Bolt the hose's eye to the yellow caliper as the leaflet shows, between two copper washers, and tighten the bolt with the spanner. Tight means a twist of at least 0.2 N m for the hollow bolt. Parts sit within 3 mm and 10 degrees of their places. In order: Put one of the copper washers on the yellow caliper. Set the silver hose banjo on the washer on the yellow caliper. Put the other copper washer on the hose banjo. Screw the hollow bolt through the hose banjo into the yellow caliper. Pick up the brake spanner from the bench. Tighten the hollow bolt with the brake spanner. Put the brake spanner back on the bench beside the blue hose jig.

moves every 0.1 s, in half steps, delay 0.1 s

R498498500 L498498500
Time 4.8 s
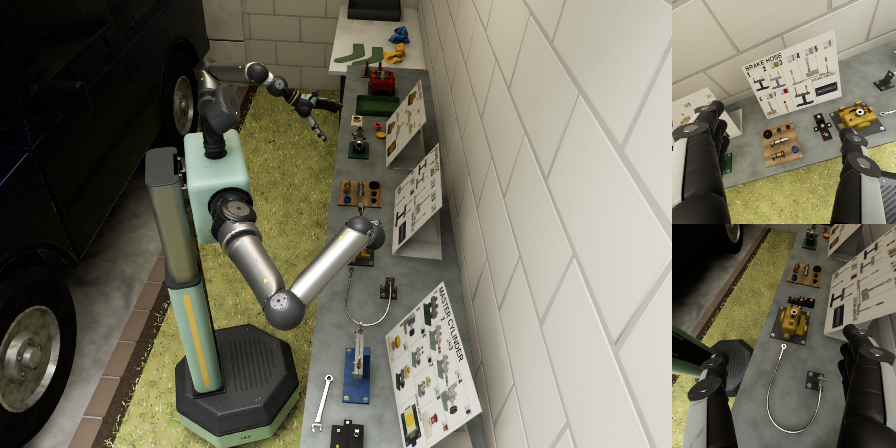C541 R527770554491564577597488521126t500425645i523574647m500574647r477574647e477742451 L502742676582557493469535412126t500576645i523426647m500426647r477426647e384716722

Li500498499r500498499
Li500490495r500490495
Li500486493r500486493
Li500481489r500481489
Li500485491r500485491
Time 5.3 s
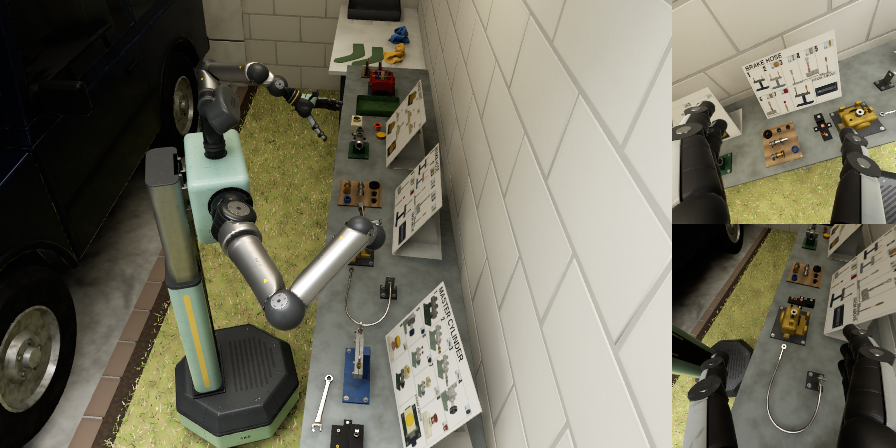C541 R528770554491564577597488521126t500425645i523574647m500574647r477574647e477742451 L503742676582557493469535412126t500576645i523415641m500426647r477415641e384716722

Li500488492r500488492
Li500491493r500491493
hold
hold
Ri500503499r500503499
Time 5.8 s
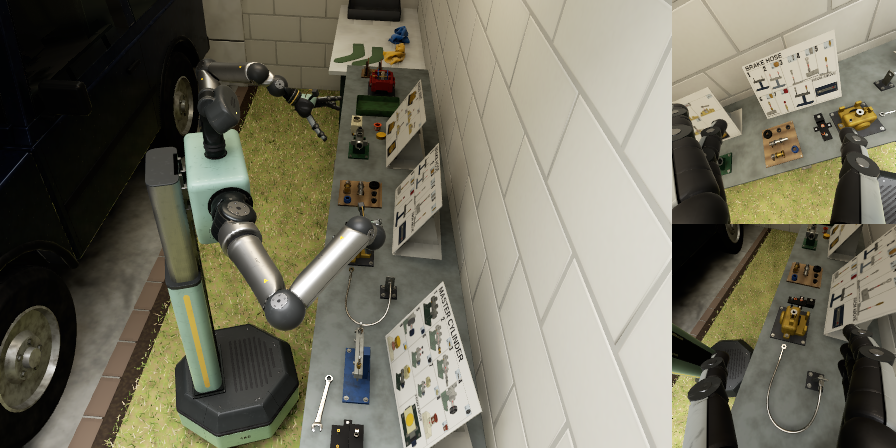C541 R527770554491564577597488521126t500425645i523574647m500574647r477574647e477742451 L503742676582557493469535412126t500576645i523398630m500426647r477398630e384716722

Ri500511495r500511495
Ri500520489r500520489
Ri500519489r500519489
Ri500516489r500516489
Ri500511491r500511491
Ri500507494r500507494
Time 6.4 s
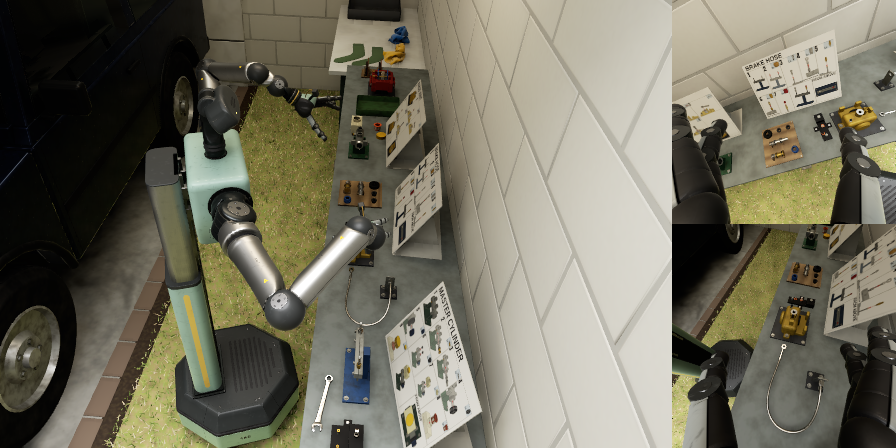C541 R527770554491564577597488521126t500424645i523595635m500574647r477595635e477742451 L503742676582557493469535412126t500576645i523398629m500426647r477398629e384716722

hold
hold
R498496498 L496496499
R498486498e500488500 L496486499e500488500
R496472501e502474500 L496472501e500474500
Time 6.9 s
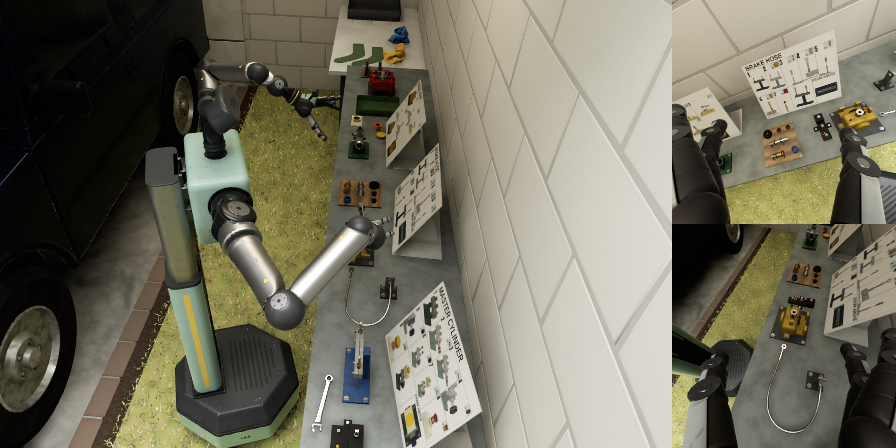C541 R528770553491564577597488521126t500424645i523602629m500574647r477602629e477742451 L502741676582557493469535412126t500576645i523398629m500426647r477398629e384716722

R496460501e502464502 L498460500e500460500
R498450500e504462503 L498452500e499450496
R498454498e504464503 L496454501e498454496
R498462500e502466502 L496462501e500462500
R498464500e502464502 L498464500e502462502
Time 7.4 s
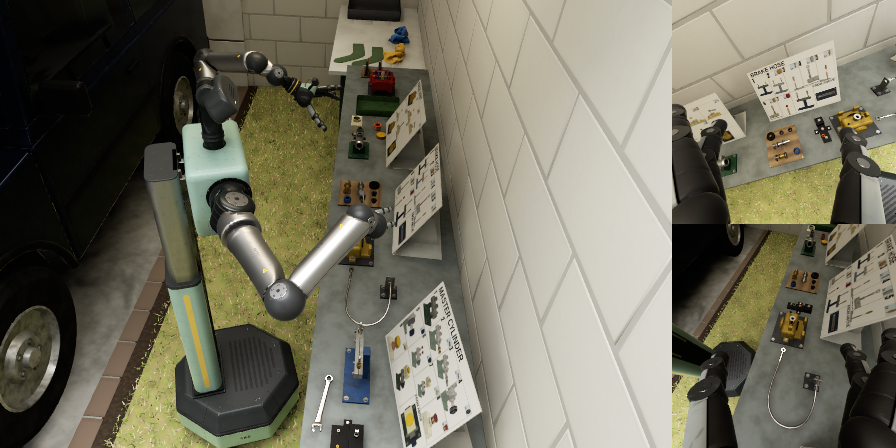C541 R527759553491564577597488521126t500424645i523602629m500574647r477602629e477733451 L502730676582557493469535412126t500576645i523398629m500426647r477398629e383706721

R498458500e502460502 L498458500e502456500
R498458500e502458500 L498458500e502456500
R496458501e502458500 L496458499e500458500
R496458499e502462502 L496458499e500458500
R498458498e502462502 L496458501e500458500
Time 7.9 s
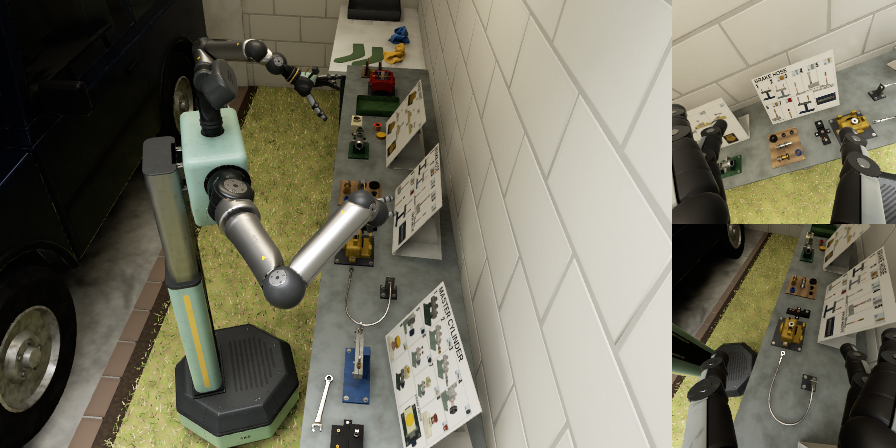C541 R527748554491564577597488521126t500424645i523602629m500574647r477602629e477722451 L502719676582557493469535412126t500576645i523398629m500426647r477398629e383695722

R498456500e502458502 L498456500e500456500
R498458500e502460502 L498458500e502458500
R498460500e502462502 L498460500e502458500
R498462500e502462502 L496462499e500460500
R498460500e502462502 L496460499e500460500
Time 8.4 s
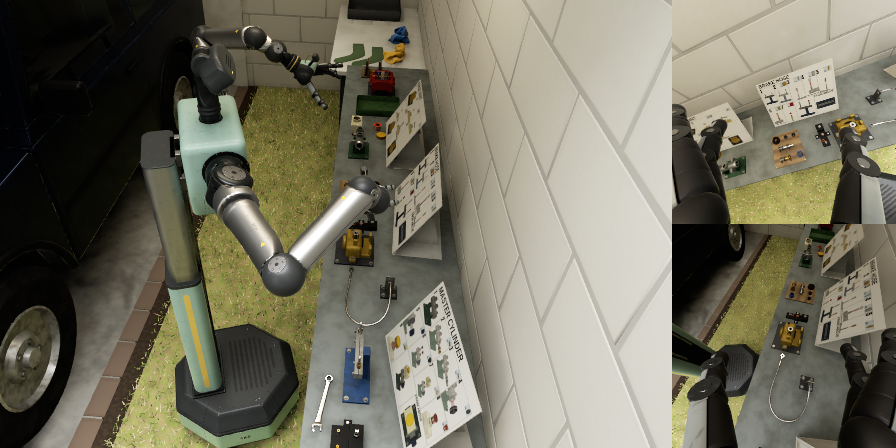C541 R528737554491564577597488521126t500424645i523602629m500574647r477602629e477712451 L503708676582557493469535412126t500576645i523398629m500426647r477398629e383684722

R496466499e500464500 L496466501e502466502
R496478499e498468498 L498478500e504474503
Le502488504
R498496500
hold
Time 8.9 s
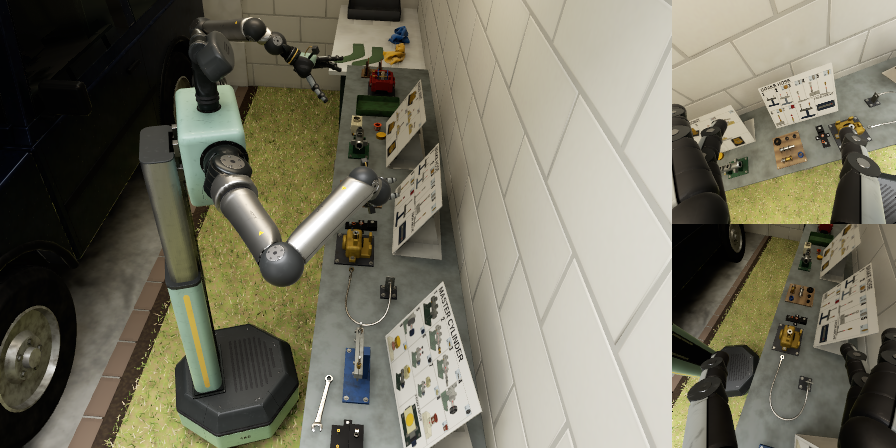C541 R527731553491564577597488521126t500424645i523602629m500574647r477602629e476703450 L502703676582557493469535412126t500576645i523398629m500426647r477398629e384677722

hold
hold
B500500498
B500500489
B500500474
B500500457
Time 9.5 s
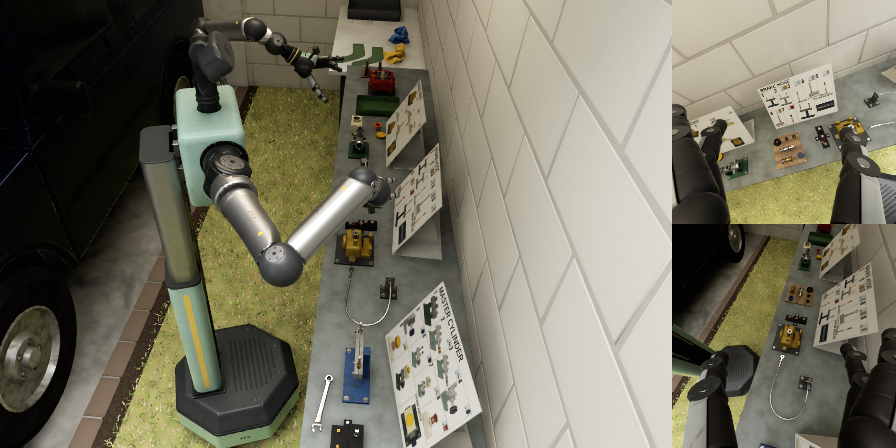C541 R527731552492564577597488520126t500424645i523602629m500574647r477602629e475703450 L504703675582557492468535412126t500576645i523398629m500426647r477398629e386677722

B500500444
B500500436
B500500436
B500500440
B500500449
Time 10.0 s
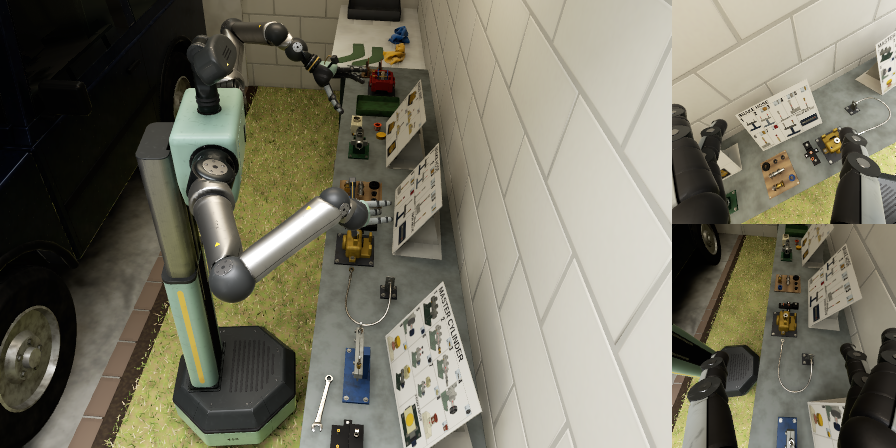C541 R519731527508564577599488500126t500424645i523602629m500574647r477602629e447703438 L521703652579557476450535420126t500576645i523398629m500426647r477398629e415677723

B500500463
B500500480
hold
hold
hold
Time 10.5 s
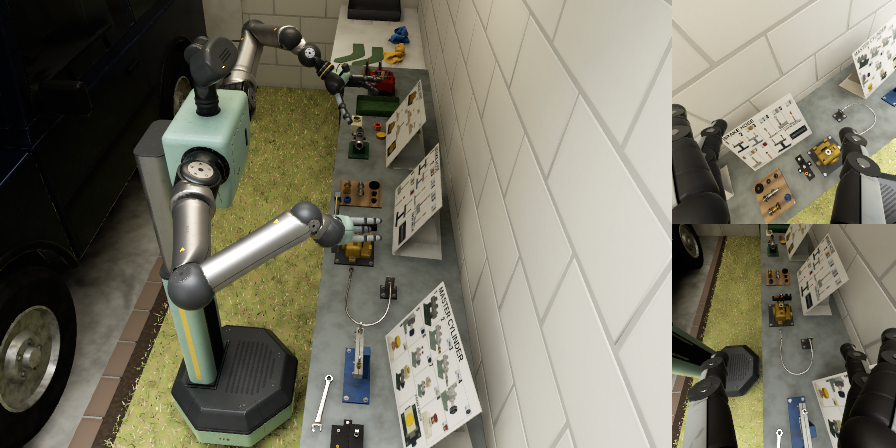C541 R512731514517563575599488488126t500424645i523602629m500574647r477602629e430703433 L529703638575557467442535427126t500576645i523398629m500426647r477398629e431677720

hold
hold
R496500501 L498502500496500502500
R497506504t500504500m500496500 L501520504481494512500t500496500m500504500
R497514508500502500500t500505500m500495500 L505542509465486527500t500493500m500508500
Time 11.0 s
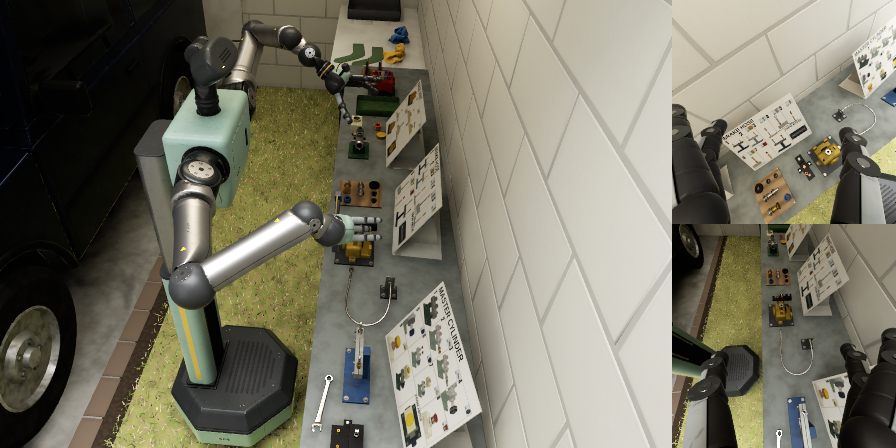C541 R512731514517564575599488488126t500424645i523602629m500574647r477602629e431703433 L529703638575557467441534426126t500576645i523398629m500426647r477398629e432678721

R497518510502504502500m500496500 L512570515453480542500t500490500m500510500
R498522512t500504500m500496500 L514596516446474553500t500490500m500510500
R498526512500504500500t500504500m500496500 L514616516449470559500t500491500m500510500
R496528515500504500500m500496500 L514622512457468560500t500492500m500510500
R494532513502504502500t500503500m500496500 L509622509471468556500t500494500m500511500
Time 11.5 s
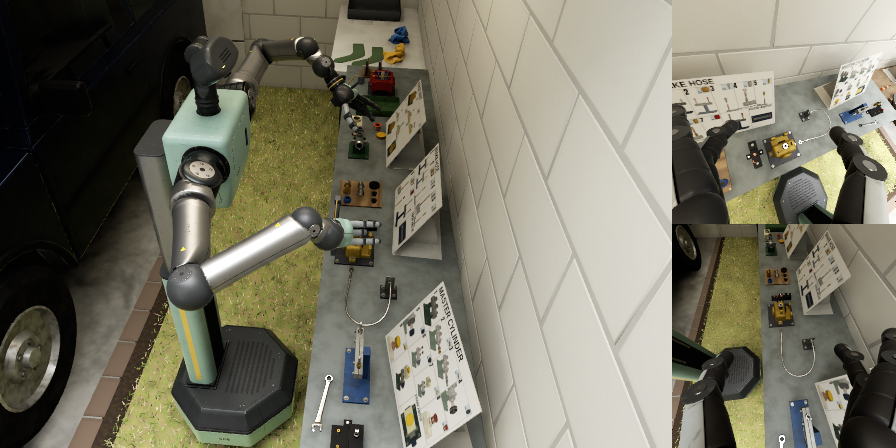C541 R512737517518563575598489486117t500431645i523602629m500566647r477602629e429704433 L532725641558567454456477413105t500563646i523398629m500440647r477398629e437696723

R492534513504504501500t500503500m500496500 L505616509480470551500t500494499m500511500e525388477
R494536513502504502500m500496499 L505614507486470546500t500493499m500511497e553382459
R496538515502506502500t500503499m500497499 L509610507493472543500t500493499m500511492e577408454
R496540519502506500500t500503500m500496500 L509608507499474542500t500492500m500511489
R497542521502506500500t500503499m500495500 L509616507505474542500t500491498m500510487
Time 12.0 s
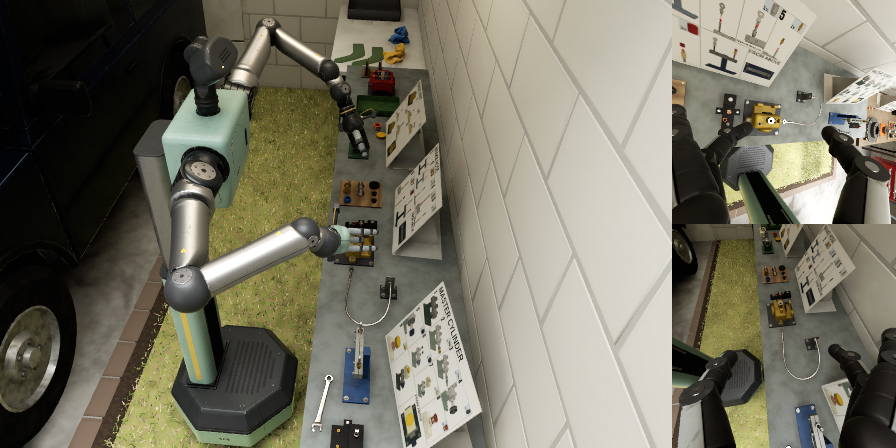C541 R511746521520562576598491482106t500436645i523602629m500559647r477602629e428706433 L534757644536581454501450413077t500553645i523398629m500459643r477398629e447672716

R495542521502506502500t500503500m500495500 L507622509515474540500t500491495m500509491
R493544521502506502500t500504500m500495500 L503626508525478539500t500491492m500509496
R493546521502506502500t500504500m500495500 L501622506533482536500t500491489m500510499
R495548521502506502500t500504500m500495500 L499608504538490527500t500490488m500511499
R495546521502506502500t500504500m500495500 L499586504537496518500t500490491m500511499e593530407
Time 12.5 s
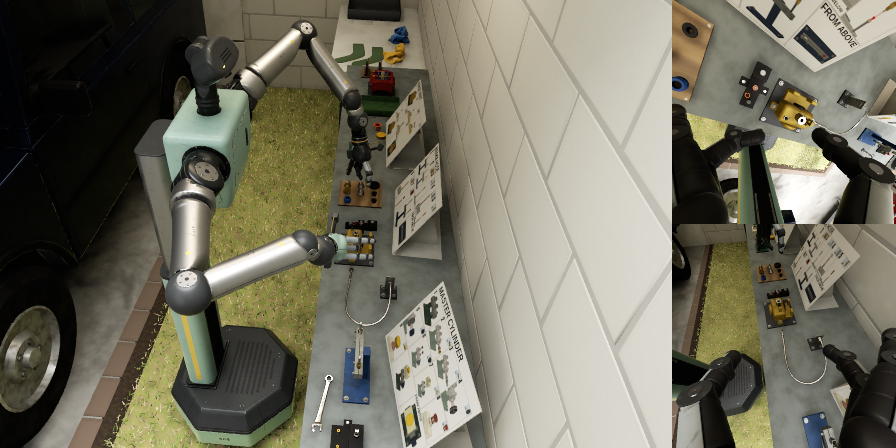C541 R511759527523561576597493476094t500441645i523602629m500552646r477602629e428709433 L536790647511596474536472411047t500539638i523398629m500474631r477398629e480669696

R493544521502506502500t500504500m500495500 L499562504527500509500t500492496m500505500e561540440
R493544523502506502500t500504500m500495500 L497548504521502505500t500493499m500504500e543538458
R493544525502506500500t500504500m500495500 L497538506515502504500t500494500e533526461
R495546523502506500500t500505500m500495500 L497528504508502501500t500493501e525512462
R495548523502508502500t500505500m500495500 L496516502t500494500
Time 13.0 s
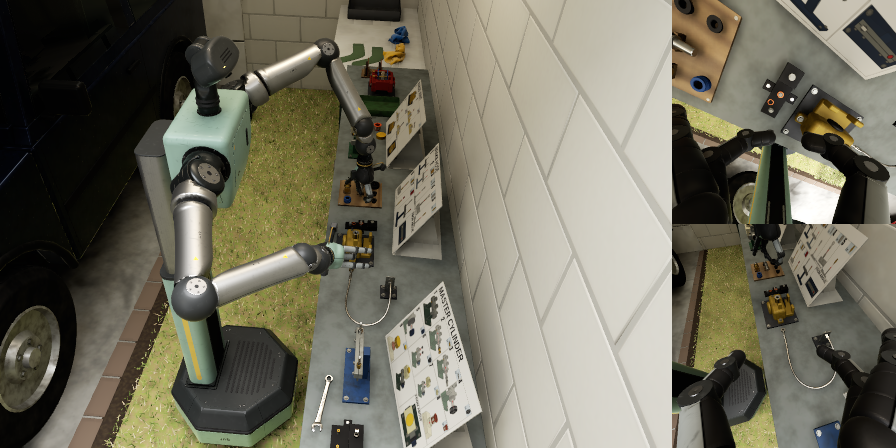C541 R510771532526560576596495471082t500446645i523602629m500545646r477602629e430714434 L536808648500600498538498408025t500527629i523398629m500484631r477398629e497677679

R496538517502506502500t500505500m500495500 L498502500502500500500t500495500
R495518511t500505500m500495500 Lt500495500
Rt500504500m500495500 Lt500495500
Rt500504500m500495500 Lt500499499m500502499
Rt500504500m500495500 Lt500498498i500503503m500505498r500503503
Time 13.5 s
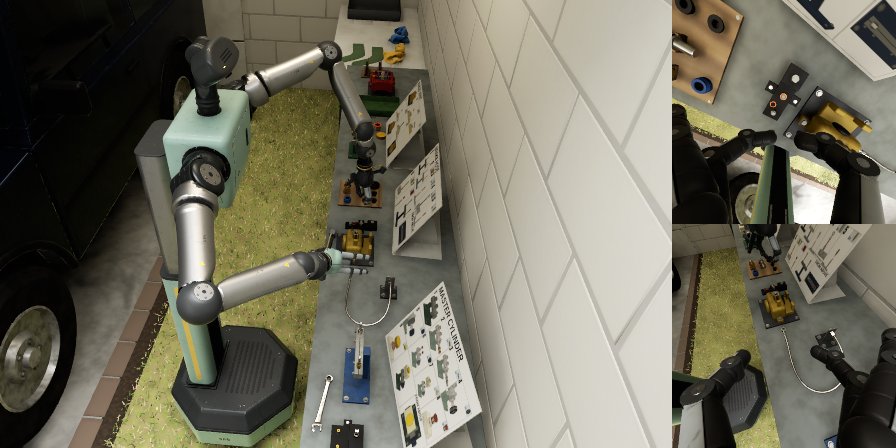C541 R510780536528559576594496467068t500452645i523602629m500538646r477602629e431718435 L535810648500600500538500407017t500519629i523398629m500485630r477398629e498677677

Rt500504500m500495500 Lt500498500i500500499m500500501r500500499
Rt500505500m500495500 Lt500498500i500501500m500502500r500501500
Rt500505500m500495500 Li500499499m500498501r500499499
Rt500505500m500495500 L496498502i500498498r500498498
Rt500505500m500495500 Li500497498r500497498
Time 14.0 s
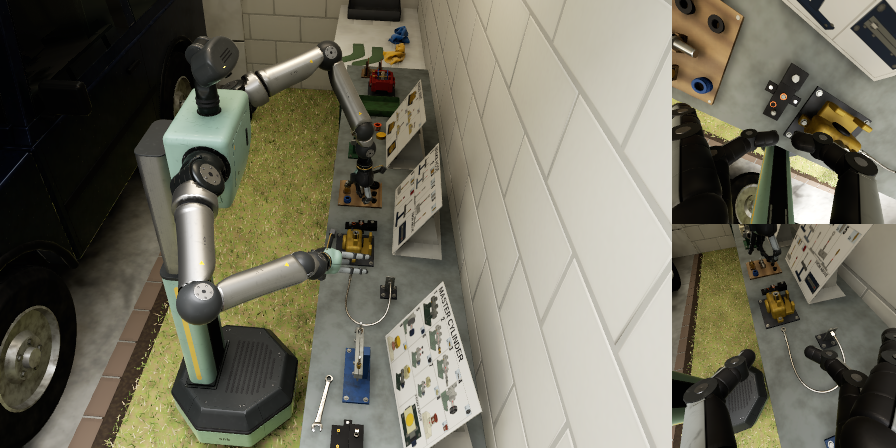C541 R510779536528559576594496467056t500458645i523602629m500531647r477602629e431718435 L535810648500600500538500407012t500517629i523401633m500487630r477401633e498677677

Rt500505500m500495500 Li500496496r500496496
R496498501t500505500m500495500 L498498500i500497497m500499500r500497497
Rt500505500m500495500
Rt500505500m500495500
Rt500505500m500495500
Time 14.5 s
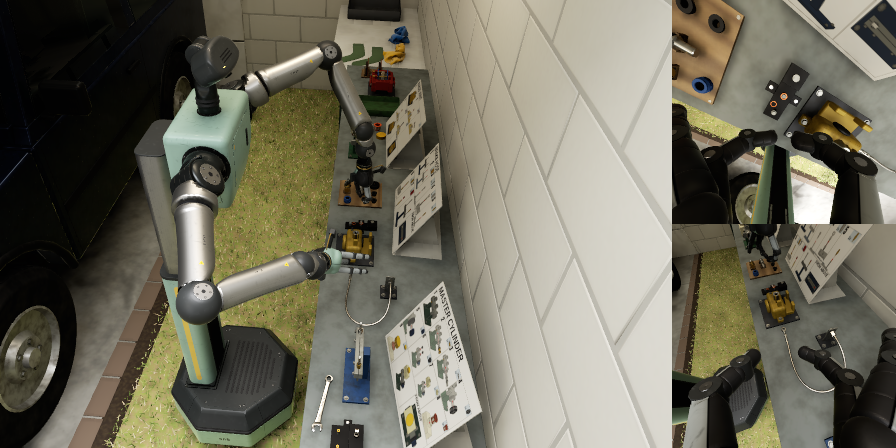C541 R510779536528559576594496467042t500464645i523602629m500523647r477602629e431718435 L535810648500600500538500407014t500517629i523398629m500485631r477398629e498677677

Rt500505500m500495500 L499498504
Rt500505500m500495500 L498496512502498498500
Rt500505500m500495500 L495494525504496498500
Rt500505500m500495500 L493490539503494496500
Rt500506500m500495500 L491488554505492495500e478498535
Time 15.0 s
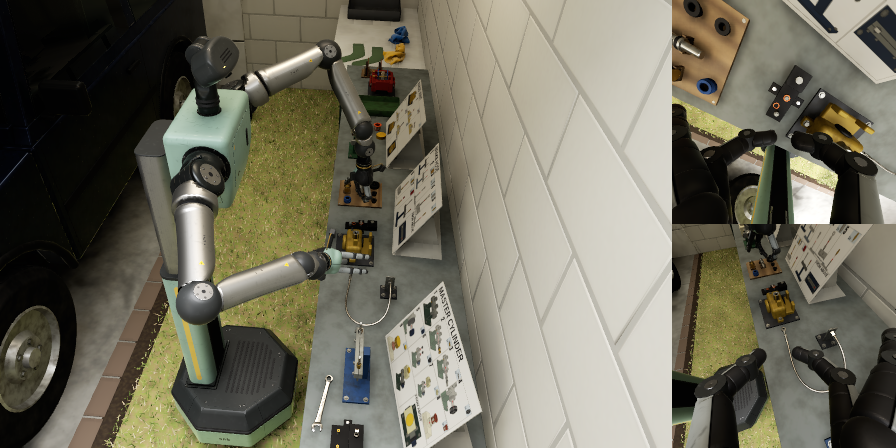C541 R510779536528559576594497467028t500471645i523602629m500516647r477602629e431718435 L535809651501600501539501408014t500517629i523398629m500485631r477398629e497676678

Rt500506500m500495500 L488486566507492495500e473498542
Rt500505500m500495500 L483484575507490495500e467496544
Rt500505500m500495500 L476484582509488493500e460494549
Rt500505500m500495500 L467484587511486493500e454498554
Rt500505500m500495500 L459484588511486495500e447500559
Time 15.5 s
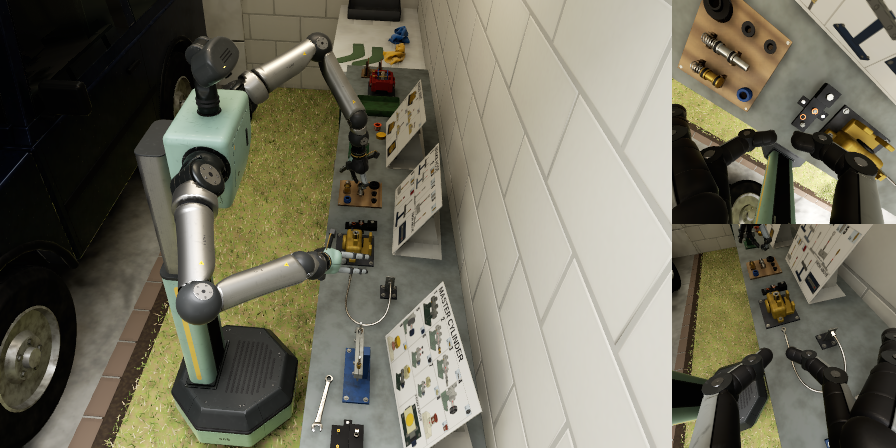C541 R510779536528559576594497467013t500478645i523602629m500509647r477602629e431718435 L532806669506600508547504412014t500517629i523398629m500485631r477398629e488675690

Rt500505500 L451486587509486495500e441506560
Rt500505500 L446488582509486495500e435510559
Rt500505500 L445486578507488495500e425514560
Rt500505500 L448482569505488495500e421518557
Rt500505500 L453482556503490496500e418522553
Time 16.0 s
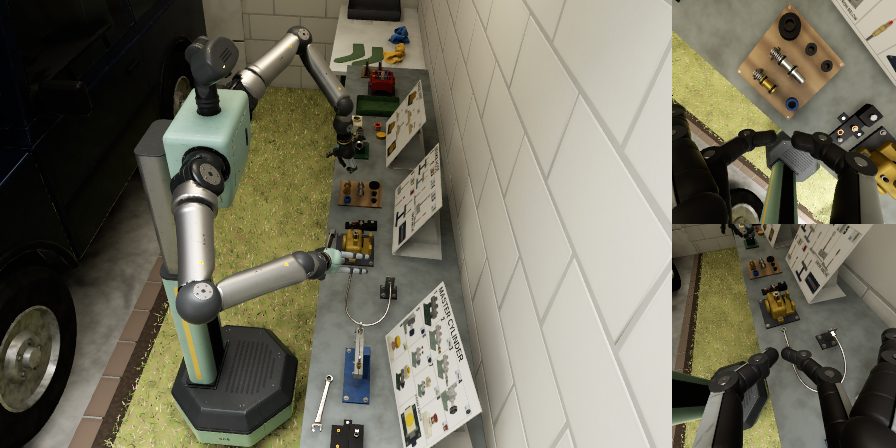C541 R510779536528559576594497467001t500485645i523602629m500504647r477602629e431718435 L519802691509598517558509419014t500517629i523398629m500485631r477398629e469676707

Rt500506500 L459486540501492496500e425530544
Rt500506500 L463494523498494496500e432540537
Rt500502499m500498499 L466502504496498497500e436550532
Rt500504498i500497503m500494497r500497503 L470508488494502497500e441560528
Ri500496504r500496504 L474512471492506497500e448568521
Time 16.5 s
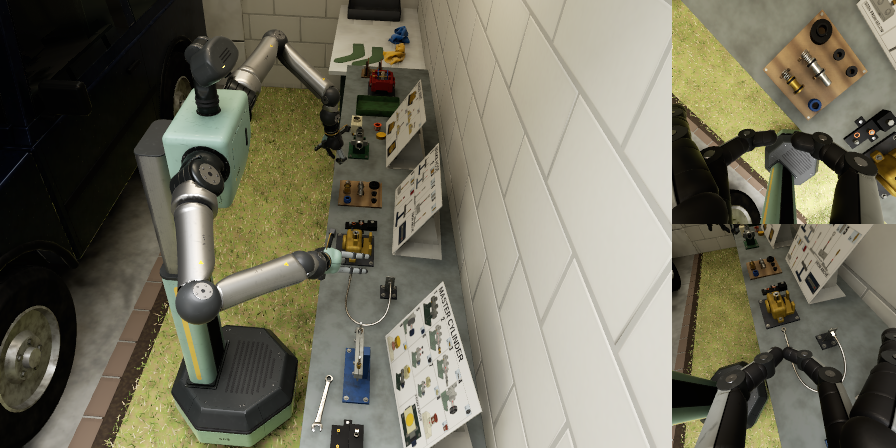C541 R510779536528559576594496467000t500491646i523602629m500506647r477602629e431718435 L508800700512598516563505423014t500517629i523398629m500485631r477398629e447687720

Ri500494505r500494505 L481514458490508497500e461574513
Ri500495504r500495504 L489516445490512497500e469580506
L496514434487514496500e482584498
Ri500496503r500496503 L505508431487516496500e489582495
L515500431489518493500e501574490
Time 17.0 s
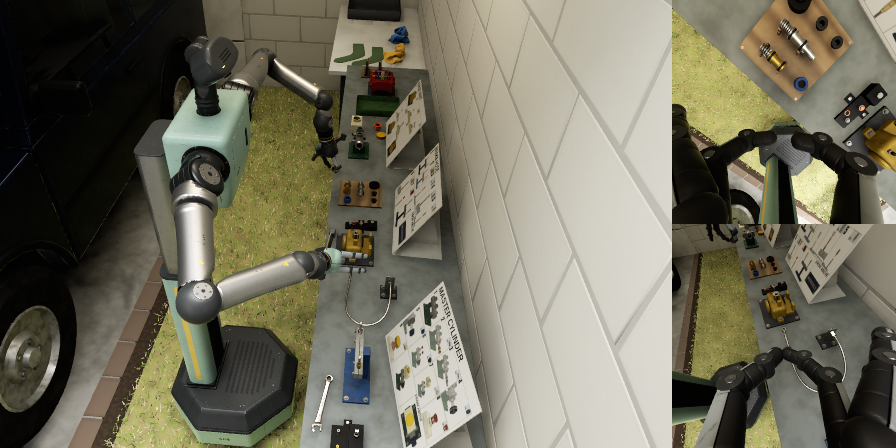C541 R510779536528559576594496467000t500491645i523596635m500505647r477596635e431718435 L505804687516599505556495417014t500517629i523398629m500485631r477398629e437706723

Ri500497502r500497502 L524492438491518493500e511560489
Rt500503499i500498501m500495498r500498501 L528486450491516493500e515546488
Ri500498501r500498501 L531482456491514493500e517534490
L530480464493512495500e519526492
Rt500502498 L526478470493512495500
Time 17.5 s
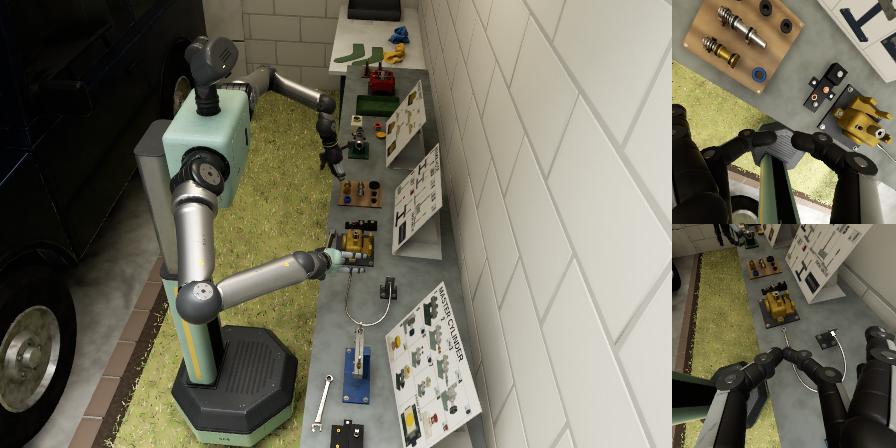C541 R510779536528559576594497467000t500491645i523592638m500505647r477592638e431718435 L512803672522597493542484411014t500517629i523398629m500485631r477398629e440720720

L523480475493510495500
R498498500 L520484479495508495500
Rm500496498 L514486482498506496500e515508494
L508490487498506498500
L507492491
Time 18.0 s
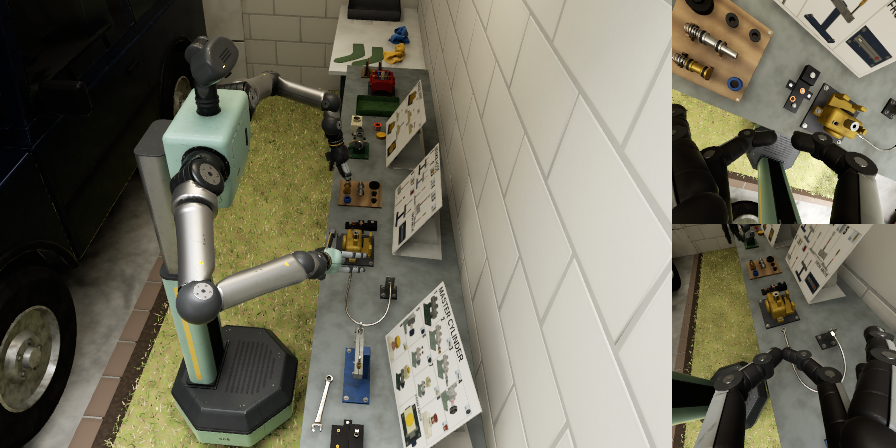C541 R510779536528559576594496467000t500490644i523591638m500504646r477591638e431718435 L519798665525596487533479408014t500517629i523398629m500485631r477398629e444724718

L501496496
hold
hold
R496502501 L500500498
R497514506500502500500 L509510491502500504500e528528482
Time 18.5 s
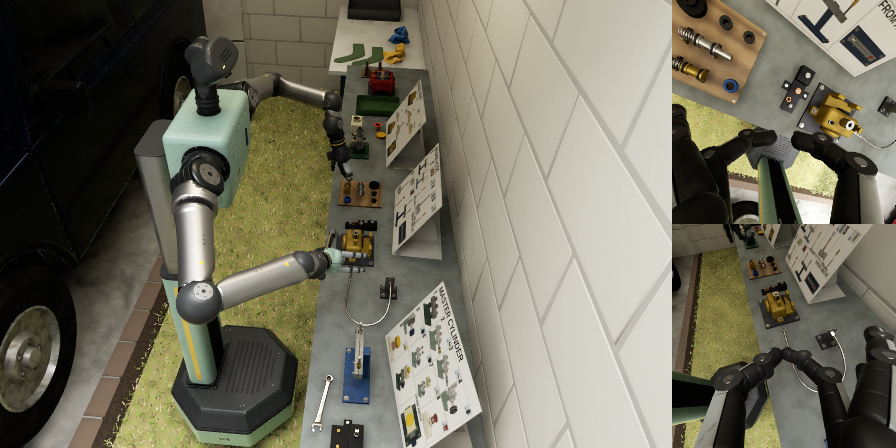C541 R510779536528559576594496467000t500490644i523591638m500504646r477591638e431718435 L520797664525596486532478408014t500517629i523398629m500485631r477398629e445725718

R498530512502504502500 L520520479505498509500e554542469
R498538516502506502500 L528528468508498513500e578528462
R498540516502506502500t500502499 L530532466510498515500e586504463
R496538517502506500500 L530530468510498515500e588488461
R492538517502506500500 L530536466510498517500e591486452
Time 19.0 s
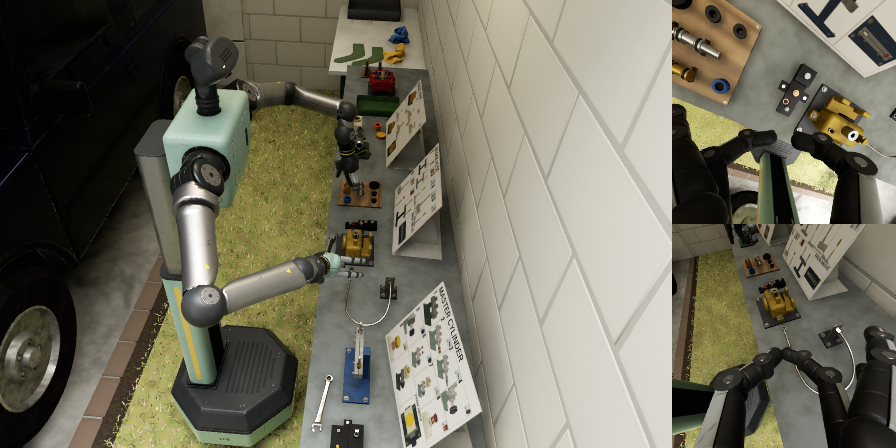C541 R510788540530558575593498464000t500490644i523591638m500504646r477591638e433723437 L526804657515599492535487407014t500517629i523398629m500485631r477398629e459730711

R492538517502506502500 L532546466510498519500e595490439
R494536517502504502500 L527542472510498515500e576494446
R498528512502504500500 L518534482507498511500e555494457
R497514508 L512548484e540496465
L512570484502500502500e534498467
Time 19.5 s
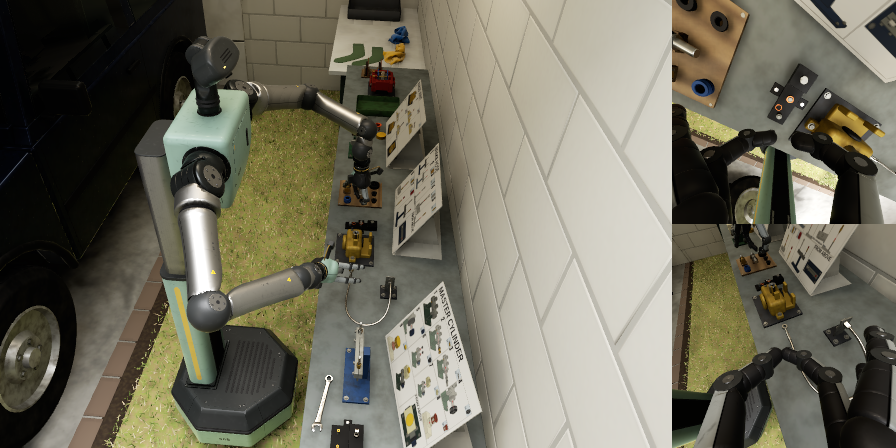C541 R509798544533557575592500460000t500490644i523591638m500504646r477591638e434729439 L534815650501600500538499407014t500517629i523398629m500485631r477398629e480727699

L509574489e524510471
L505566495
L500552498
L498536500
L496524501
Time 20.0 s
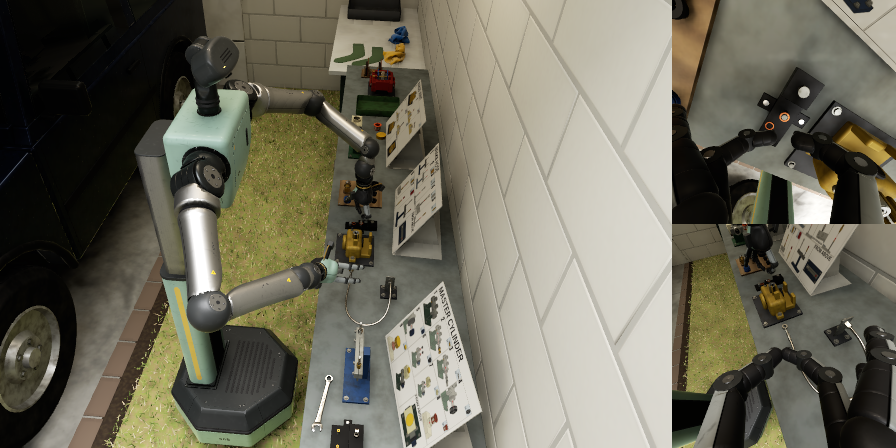C541 R509798544533557575591500460000t500490644i523591638m500504646r477591638e434729439 L536833648500600500538500407014t500517629i523398629m500485631r477398629e485730692

L496516501
L498508500
hold
Rm500497499
hold
L498500500
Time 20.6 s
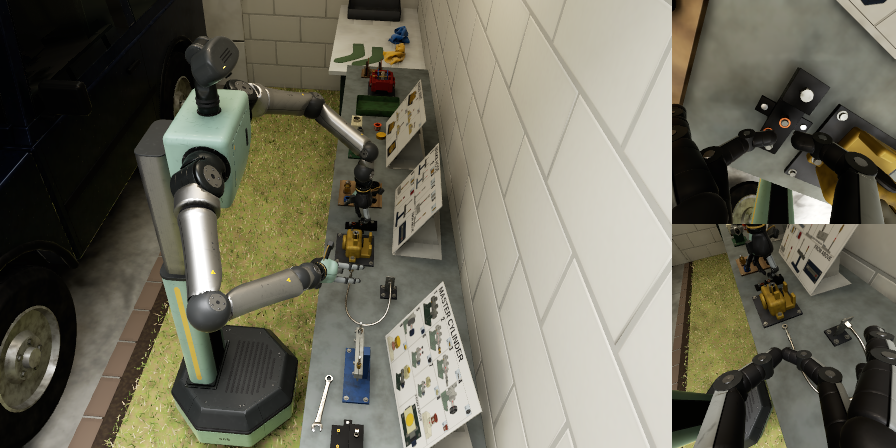C541 R509798544533557575591500460000t500490644i523591638m500504646r477591638e434729439 L536836648501600500538500407014t500517629i523398629m500485631r477398629e485732691

Rm500497498 L500508500
L500520502
L500524502
L500520500
L500514500
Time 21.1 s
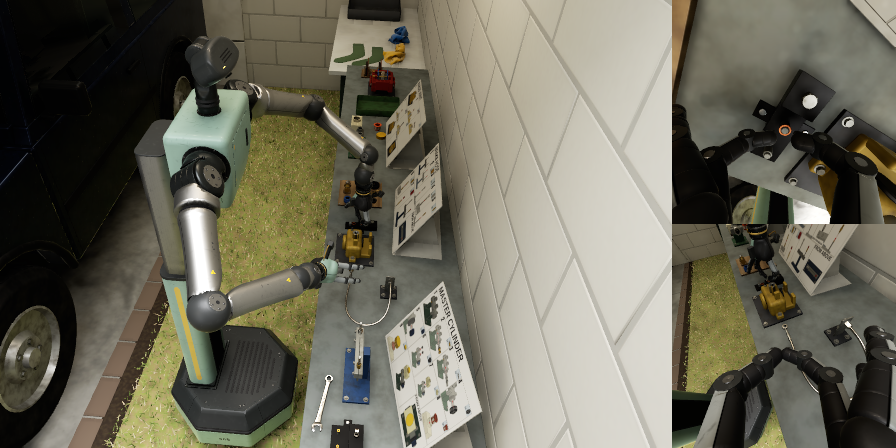C541 R509798544533557575591500460000t500490644i523591638m500504646r477591638e434729439 L536840649500600500538500407014t500517629i523398629m500485631r477398629e485734690

L498510500
L498504502
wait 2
Lt500499500m500501500
Lt500496500m500504500
Lt500495500m500505500
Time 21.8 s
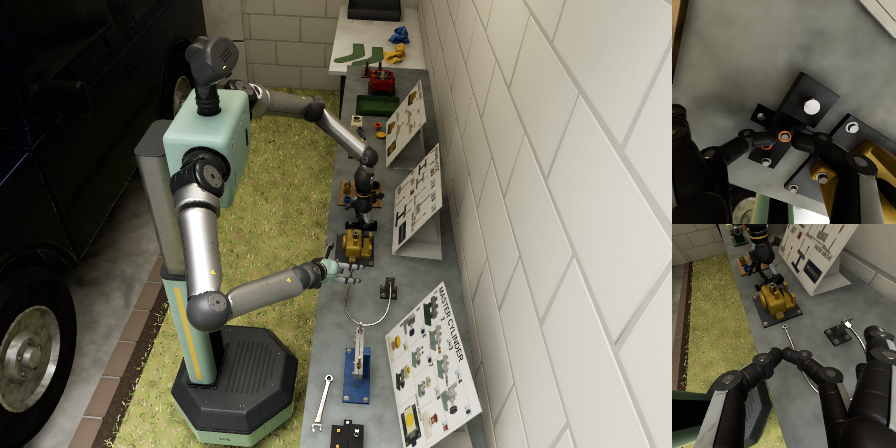C541 R509798544533557575591500460000t500490644i523591638m500504646r477591638e434729439 L536842649501600500538500407014t500516629i523398629m500485631r477398629e485735689

Lm500505500
Lt500501500m500501499
Lt500499498i500503503m500504497r500503503
Lt500498498i500506505m500505497r500506505
Lt500497498i500506505r500506505
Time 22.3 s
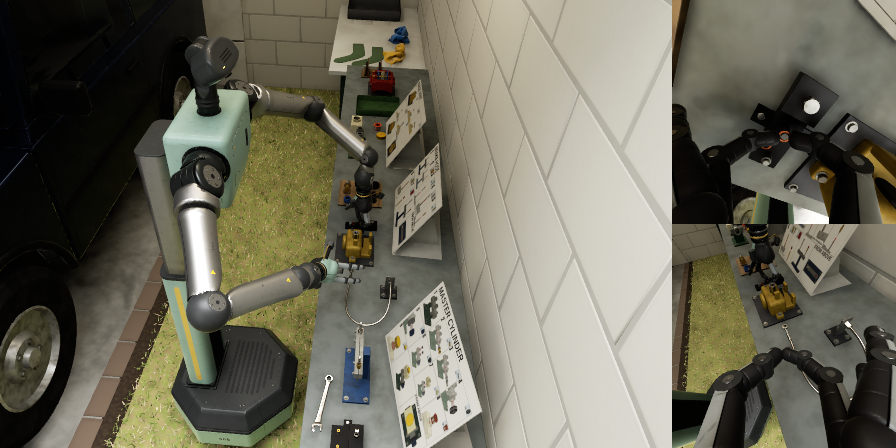C541 R509798544533557575591500460000t500490644i523591638m500504646r477591638e434729439 L536842649501600500538500407008t500514629i523398630m500488630r477398630e485735689

Li500506505r500506505
Lt500497499i500506505r500506505
Li500507505r500507505
Li500504503r500504503
L498494500
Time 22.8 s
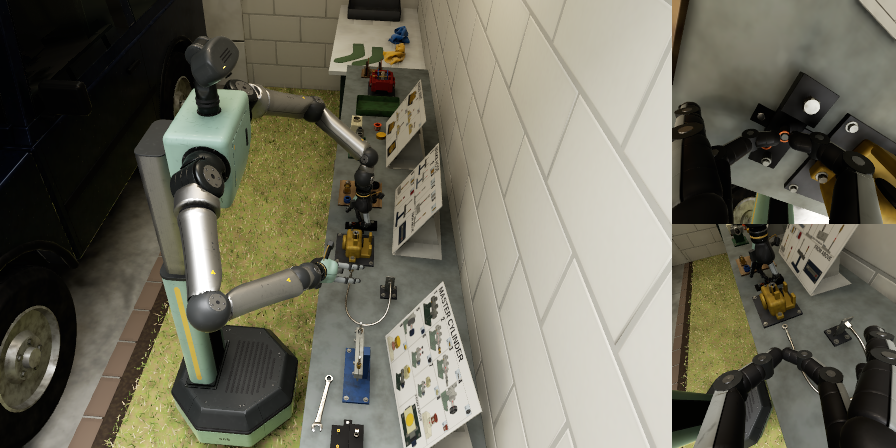C541 R509798544533557575591500460000t500490644i523591638m500504646r477591638e434729439 L536842649501600500538500407008t500514628i523408638m500488630r477407638e485735689

L498486500i500502501r500502501
L498476500i500501500m500505498r500501500
L498468498
L498458496500494500500i500503502r500503502
L497452494500488500500i500505503r500505503
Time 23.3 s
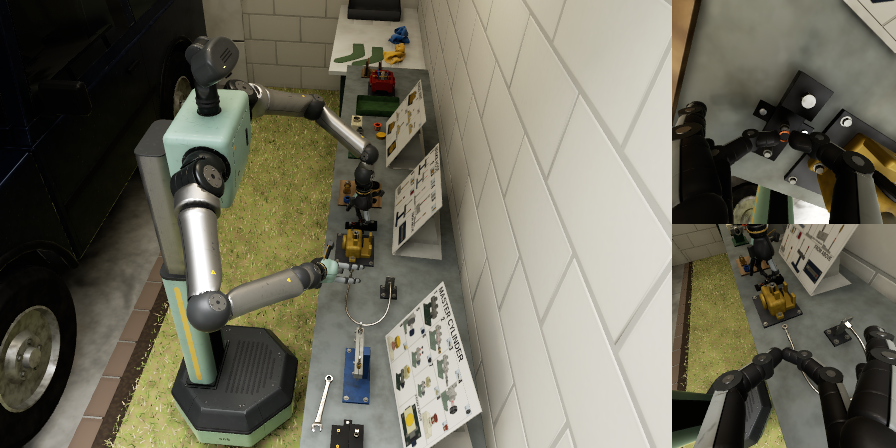C541 R509798544533557575591500460000t500490644i523591638m500504646r477591638e434729439 L536838649501600500538500407008t500514629i523411639m500489630r477411639e485733690

L497452492498480500500
L497454492498470500500
L497458490500466500500e508480501
L496460486500464502500i500502501r500502501e514476496
L496460482500464502500e516470496
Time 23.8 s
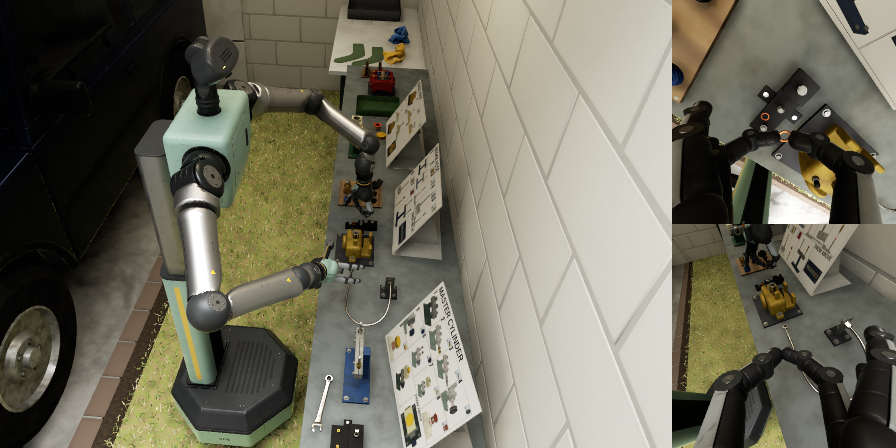C541 R509798544533557575591500460000t500490644i523591638m500504646r477591638e434729439 L536826647501600500557500418008t500514629i523415642m500489630r477415642e485729693

L493464479500464500500e517470494
L492468473500464500500e517476490
L490476467498464500500e518482486
L487484461498464502500e520486481
L487490461500464502500e523486477
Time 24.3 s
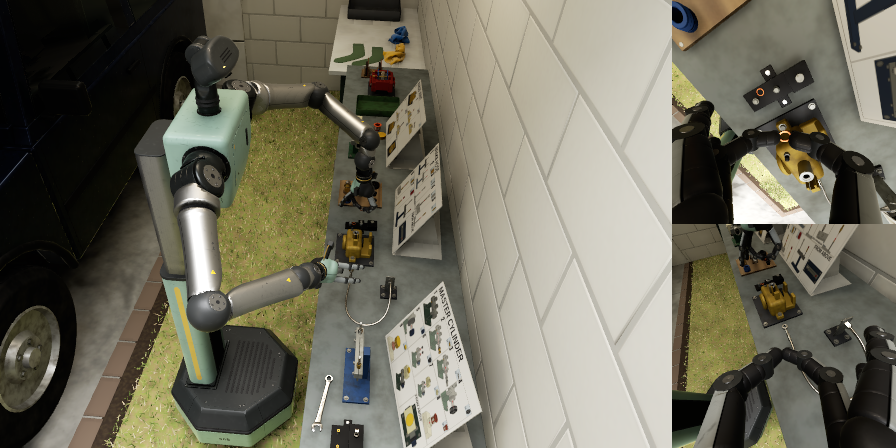C541 R509798544533557575591500460000t500490644i523591638m500504646r477591638e434729439 L535817640501600500581499442008t500514629i523417643m500489630r477417643e489722692

L487494459500464500500e523486475
L487498459500464500500e521488475
L487498459498464500500e521486475
L487498461498464500500e521484475
L488498467500470500500
